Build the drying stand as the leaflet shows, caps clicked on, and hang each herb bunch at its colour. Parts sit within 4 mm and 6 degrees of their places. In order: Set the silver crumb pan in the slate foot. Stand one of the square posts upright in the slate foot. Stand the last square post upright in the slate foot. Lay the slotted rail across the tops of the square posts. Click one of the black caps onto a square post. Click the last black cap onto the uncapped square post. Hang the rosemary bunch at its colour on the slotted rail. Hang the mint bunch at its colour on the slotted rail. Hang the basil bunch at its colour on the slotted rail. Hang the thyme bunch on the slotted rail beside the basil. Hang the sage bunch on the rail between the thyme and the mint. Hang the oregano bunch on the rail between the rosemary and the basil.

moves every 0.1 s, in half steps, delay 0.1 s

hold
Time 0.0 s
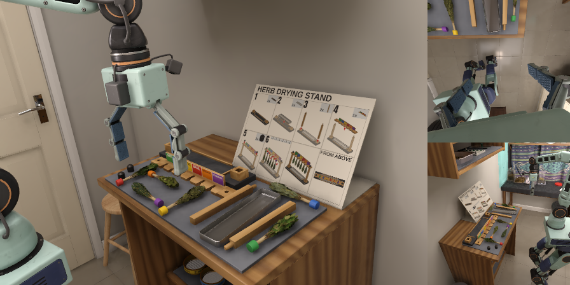C522 R466567397500600500583500444138e381481380

hold
Re502502487
Re504504478
hold
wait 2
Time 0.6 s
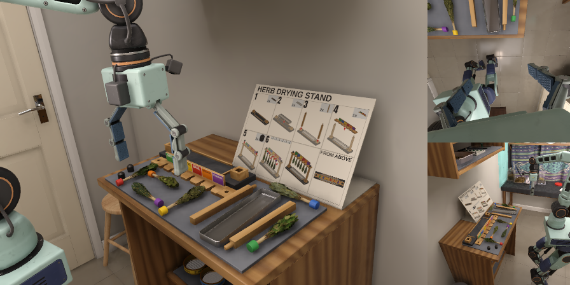C522 R466567397500600500583500444138e382481377

B500499498
B501493489
B502485476
B502477463
B502472455
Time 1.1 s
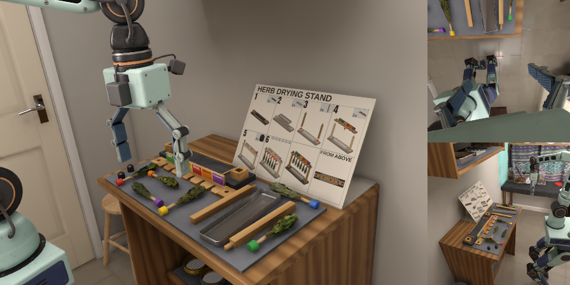C522 R469567393500600500581500441138e384481376

B502470450
B502471452
B502476460
B502483471
B501491485
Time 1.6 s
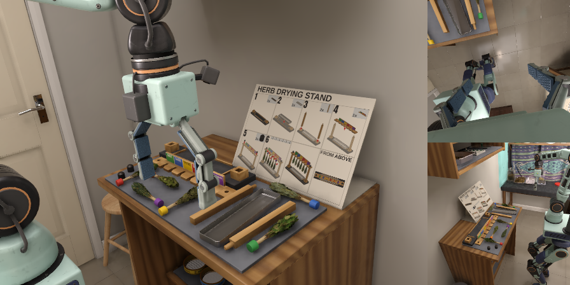C522 R482567368499600500569501428138e396481367

hold
hold
hold
hold
hold
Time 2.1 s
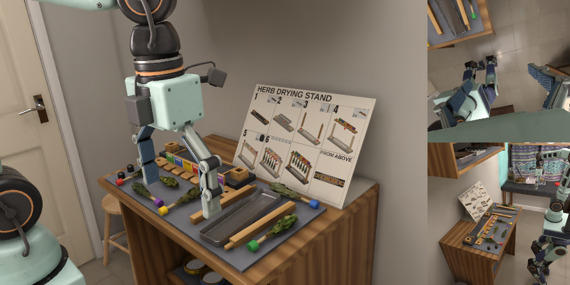C522 R483567366500600500568500427138e396481366

R500498500
R500490500e500490500
R500476500e500474500
R500460500e500462500
R500450500e498458499
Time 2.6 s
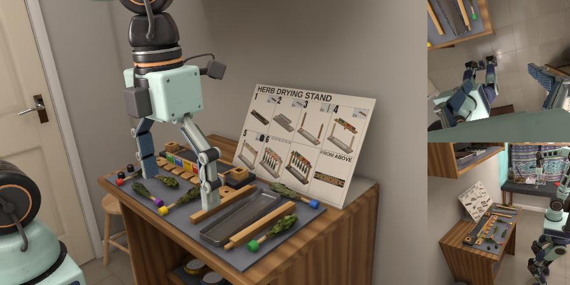C522 R483563366500600500568500427138e396479366

R500448500e498458499
R500454500e500458500
R500460500e502458501
R500460500e502458501
R500462500e502460501
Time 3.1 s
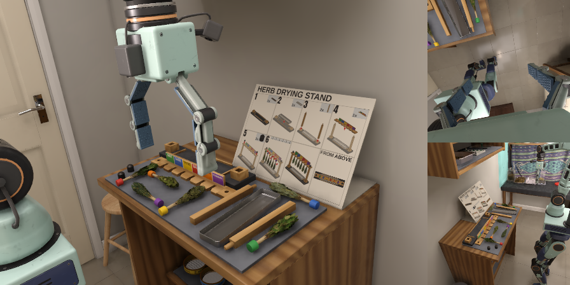C522 R483550366500600500568500427138e396467366

R500472500e502460501
R500488500e502474501
hold
hold
hold
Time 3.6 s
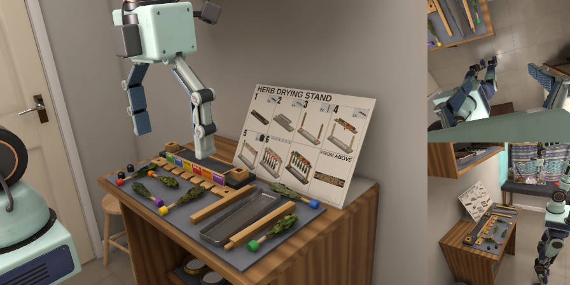C522 R483545366500600500568500427138e396459366

hold
E500501
E505516
E514543
E524571
E528583
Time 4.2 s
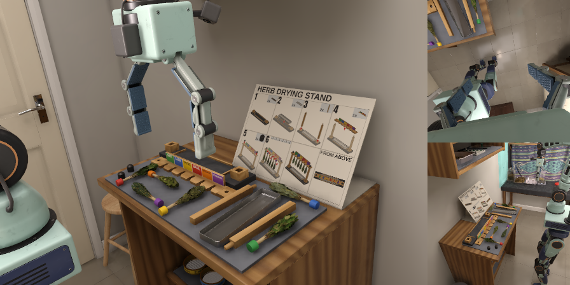C522 R483545366500600500568500427138e396459366

E524574
hold
hold
hold
hold
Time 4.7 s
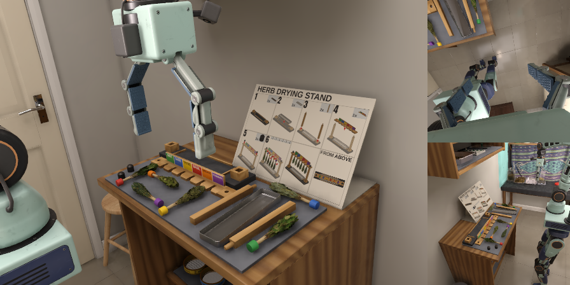C522 R483545366500600500568500427138e396459366

hold
hold
hold
R503502511
R510504525
R517512546500498500500
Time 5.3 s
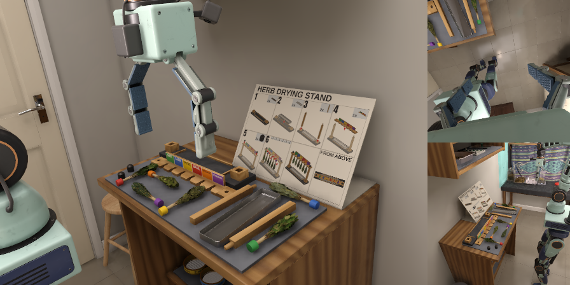C522 R483545368500600500568500426138e397459366

R524520566500498500460
R527532585500498500460
R534544599500498500460
R537554607500498500500
R538560609501496499500
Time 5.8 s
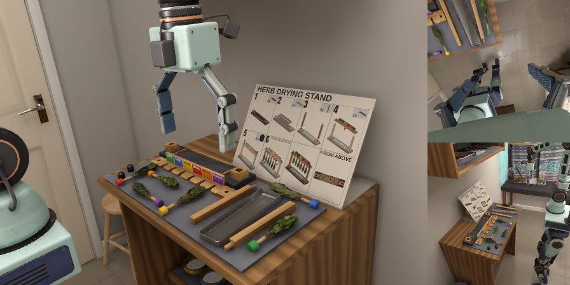C522 R490554389499600499569500428138e406458376

R538566609
R537570605503498497460
R537574602503496497460
R537574599501496499469
R537578599
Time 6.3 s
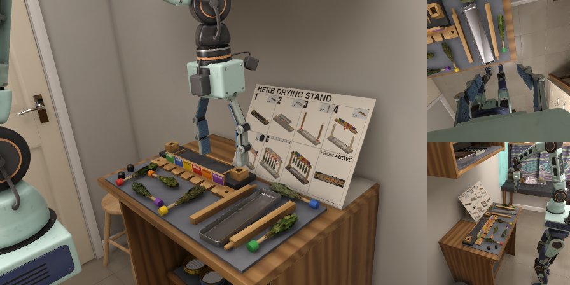C522 R500573417499600499571500430088e423462398

R534582596503498497500
R530588588503496497500
R529590581
R527592568501498499500e545556566
R521584554501498499500
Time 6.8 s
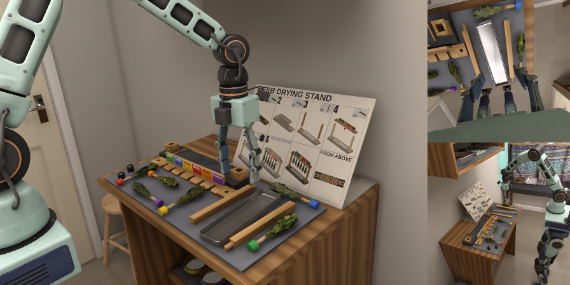C522 R508597442499600499573500431078e439474419

R514568538
R511554524503498497500
R508534512
R503518506
R501506501
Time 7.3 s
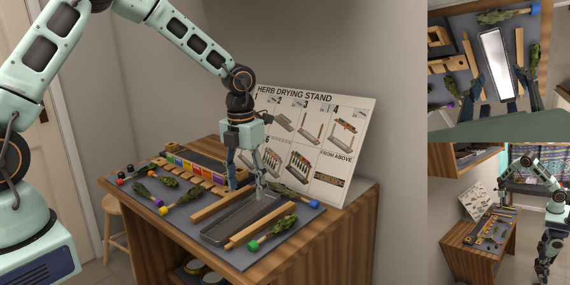C522 R511612449500600499574500432078e447485429

hold
hold
R499508499
R500518497
R500530497
R501538499
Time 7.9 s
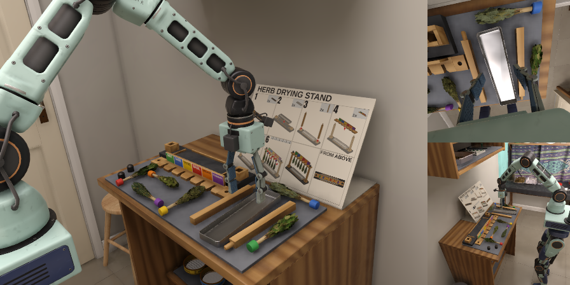C522 R511614449500600500574500432078e448486430

R500540497
R501536499
R500526500
R500516500
R500506500
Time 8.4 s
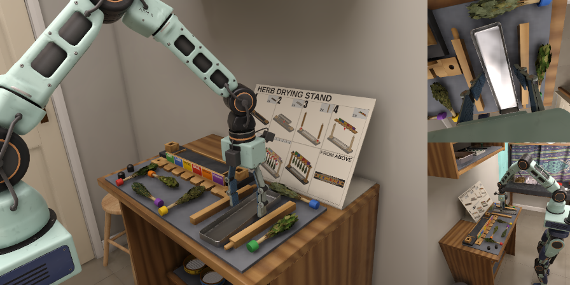C522 R511624449500600499574500432078e452491431

hold
R500500500500500500484
hold
hold
hold
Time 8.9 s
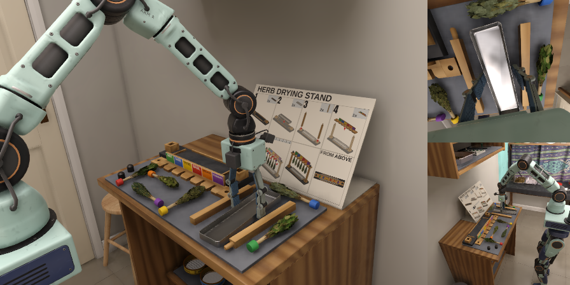C522 R511624449500600500574500432068e452491432

R500500500
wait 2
R500494500
R500486500
R499472504500496500500
R495458512500490500500
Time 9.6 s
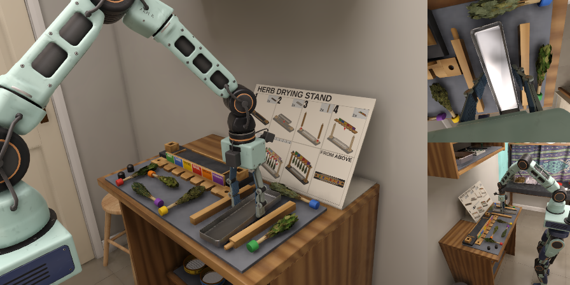C522 R511622449500600500574500433067e451490431

R490444526499482501500
R482436540499474501500
R473436559500466500500
R466440578500458500500e462482509
R460452591500454500500e465494520
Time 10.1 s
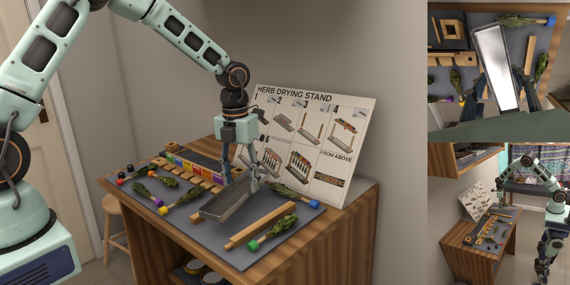C522 R506607460500600500588500452067e442483430

R457466599500454500500e474502522
R453476607500452500500
R453484609500452500500
R452492611500450500500
R453500609501450501500
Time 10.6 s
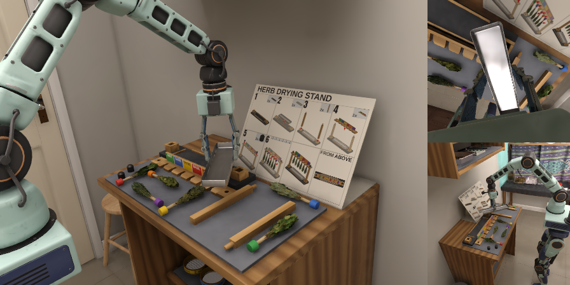C522 R495600485500600499600500491067e438485436

R452506611501452501500
R452514608501452501500
R453524604501452499500
R459532598503454500500
R464540586501458501500
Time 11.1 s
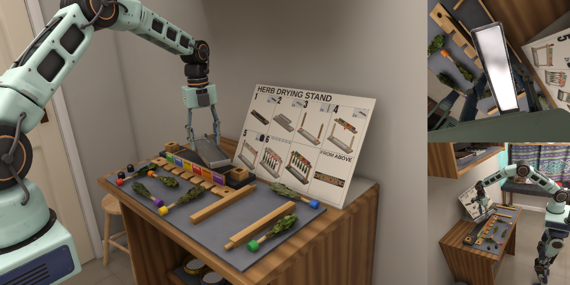C522 R482602514500600498593501537067e437497448

R470544571501462501500
R478542550501470499500
R486532533503478500500
R494522516503486500500
R499512507
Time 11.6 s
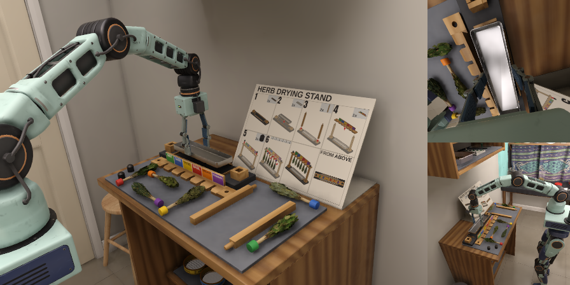C522 R475613531500600499576501565067e438514458

R500504503500498500500
R500500500
hold
R500500500
hold
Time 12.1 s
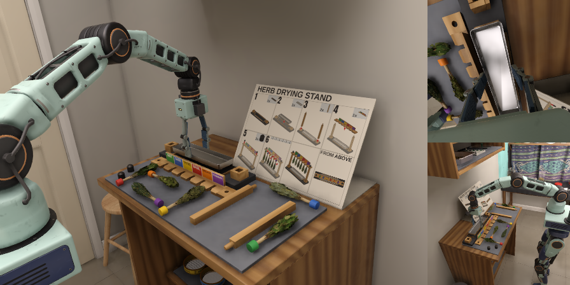C522 R474615532500600499574501567067e438515458

hold
hold
R501506499
R501512499501500499500
R500518500
R500516500
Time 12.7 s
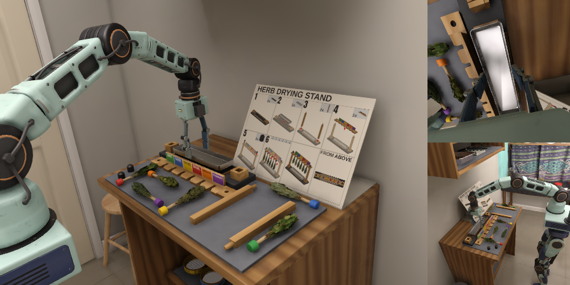C522 R475617532500600500574500567067e438516458

R500512500
R500506500
hold
hold
R500500500500500500511
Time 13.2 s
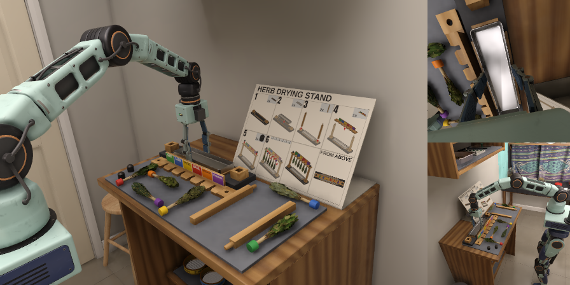C522 R474619532500600500574500567067e438517459

R499498499
R500492497
R500484497
R503472494497506500500
R507458487496514502460e491482495
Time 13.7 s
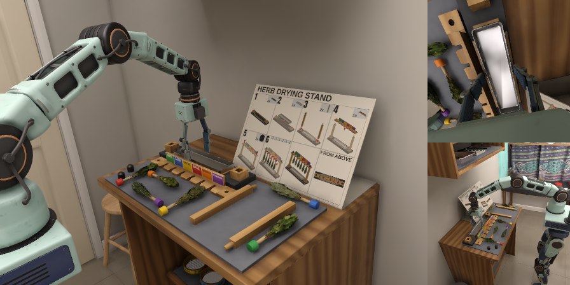C522 R474617532500600500575500567078e438516458

R514446470496526504460
R519444453495538506460
R531448431492550506462
R539456414486558506500
R543470401485564508500
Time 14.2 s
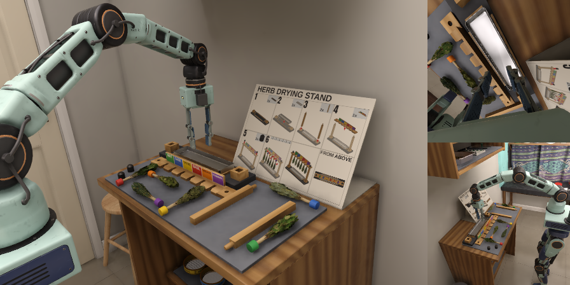C522 R482602516495600493595507531031e439504452

R544484396483566506500
R545496392482566505500
R545506389482566502500
R542516389480564501500
R540524392477564501500
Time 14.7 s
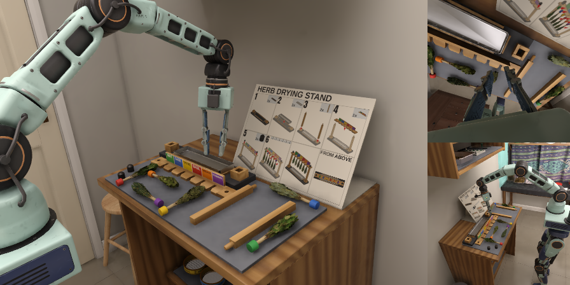C522 R492601490485598486596511475031e444498445

R532534404477560501500e521516498
R525540417479554499500e517520502
R516538433483544498500e516520504
R508532453487532499500
R505524472490520499500
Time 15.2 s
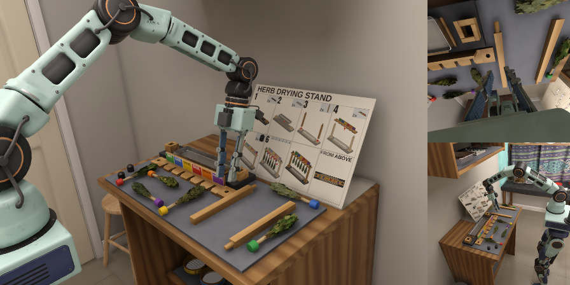C522 R499610468476595478572502431031e449501443

R501516487494510497500
R498508496499504499500
hold
hold
hold
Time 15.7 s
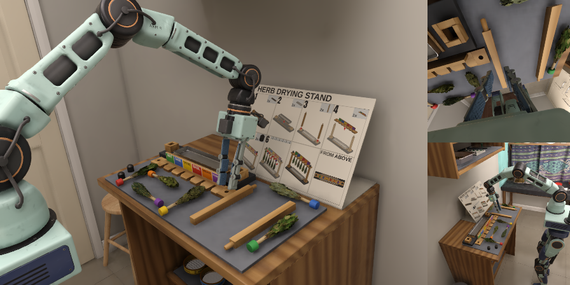C522 R500613465475594477566499425032e450503444

hold
R499506499
R497518497
R493530493
R490538491499500501500
R490538491
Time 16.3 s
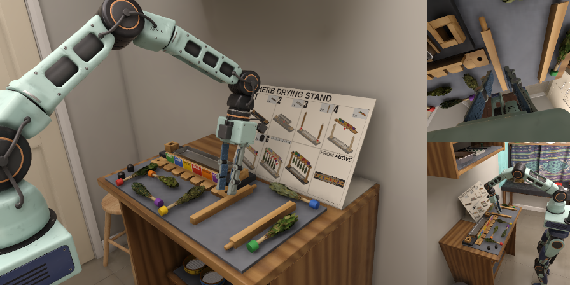C522 R498617464475594476567499425032e451504444

R490536493
R493526496
R496514496
R500506497
hold
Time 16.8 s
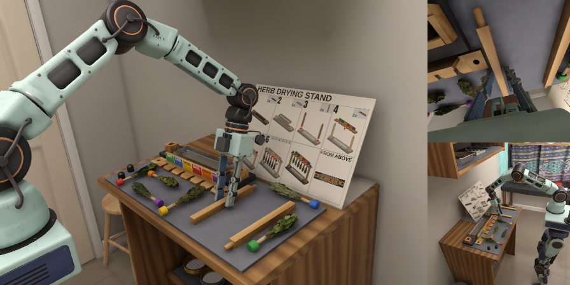C522 R497624462475594476567499425031e452507446

hold
R500500500500500500478
hold
hold
hold
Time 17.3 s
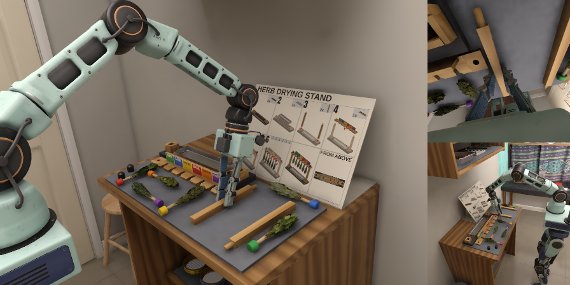C522 R497625462475594476567499425020e452507446

hold
hold
hold
hold
R500492500
R499484501
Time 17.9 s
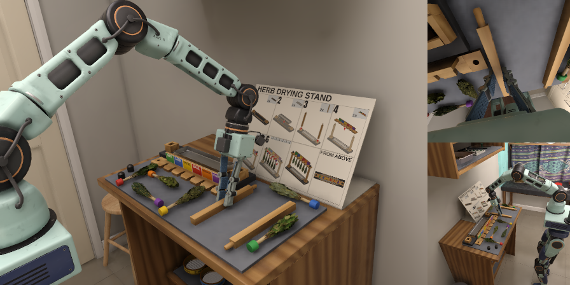C522 R497625462475594476567499425019e452507446

R497468506506496503500
R495452512510492507500
R488434522517486511500
R479422535525480515500
R468416555535472518500
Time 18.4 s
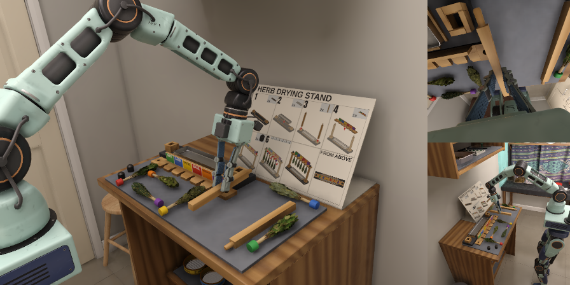C522 R495612466471594484572510432019e451500441

R460420570540466521500
R454426585546464521500e503474473
R447434596550464519500
R445442601552466515500
R445450604554466512500
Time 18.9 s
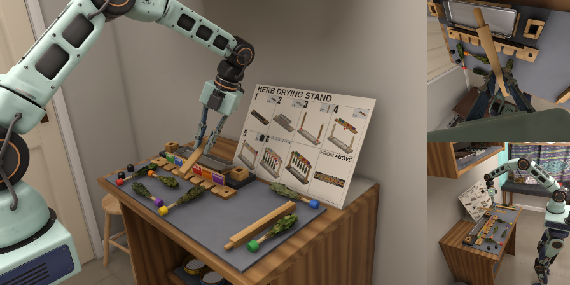C522 R482592487456589510584545469019e451491433

R443456608557468509500
R444462608557470506500
R442468613558472502500
R444474614559474500500
R444480617559476498500e512524514
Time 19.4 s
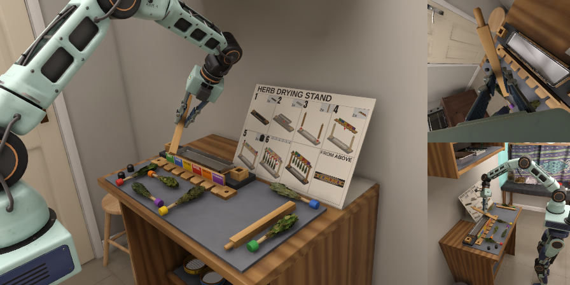C522 R467581517444574538583552521019e454491430

R447490617561478493500e515532519
R449502614560482490500e522542520
R455512611560484490500e528556523
R467524598556488489500e529566524
R475534583551492489500
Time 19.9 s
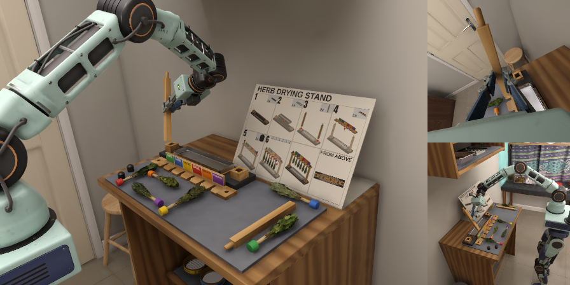C522 R452581550438547562577520561019e460505437

R484536562539496490500
R492532541528498493500
R497524521515500495500
R500516508507500498500
R500508503504500498500
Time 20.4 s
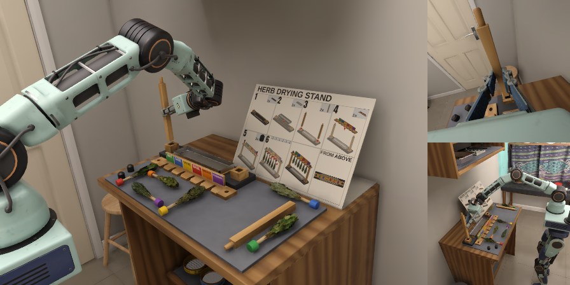C522 R450588560438535570575501566019e464517440

hold
hold
R500502500
hold
hold
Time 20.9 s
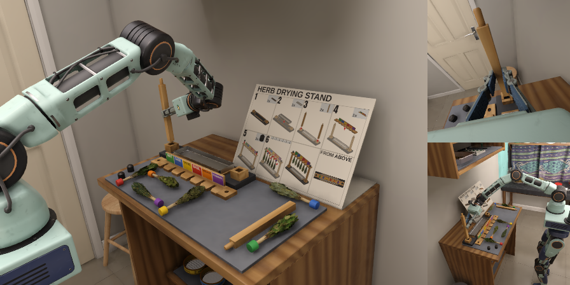C522 R450588560439535571575500566019e465518440

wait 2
R501504499
R501508499
R503512497499500501500
R501512499
R501510499
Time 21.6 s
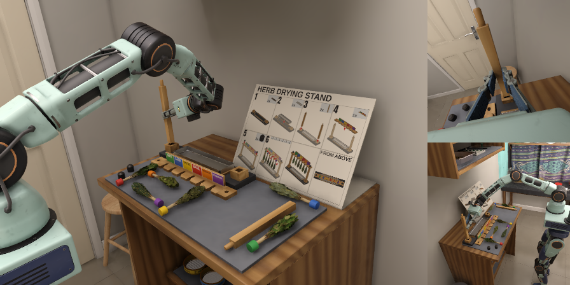C522 R450590560438535571575501566019e465520441

R500510500
R500510500
R500512500
R500512500
R500512500
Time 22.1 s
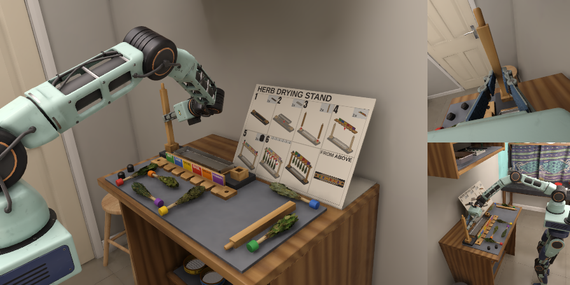C522 R450593560438535571575501566019e466521441

R500510500
R500510500
R500510500
R500512500
R500510500
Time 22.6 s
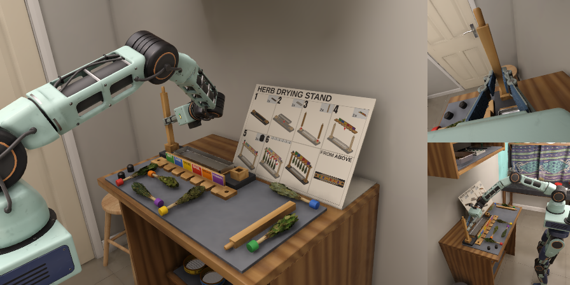C522 R450596560438535571575501566019e466524442

R500512500
R500510500
R500510500500500500500
hold
R500510500
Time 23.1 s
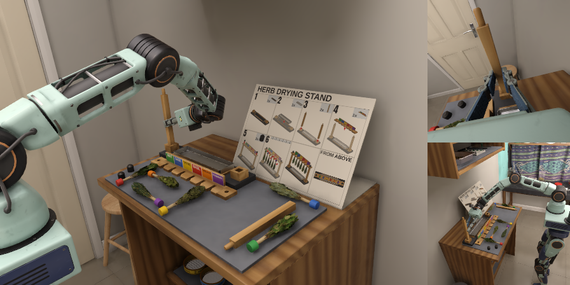C522 R450598560438534571575500566019e467525442

hold
hold
R500508500
R500502500500500500511
R500500500
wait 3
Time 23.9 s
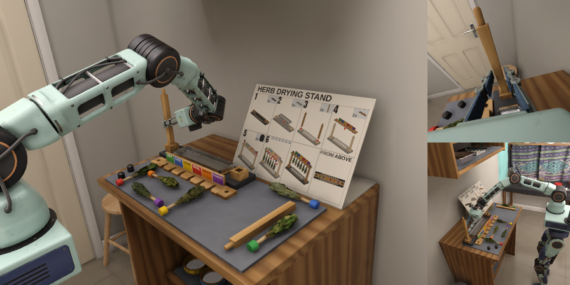C522 R450598560438534571575500566030e467525442

R503498497
R507496493
R516492480497502500500
R526488466494504500497
R536482449489506500500
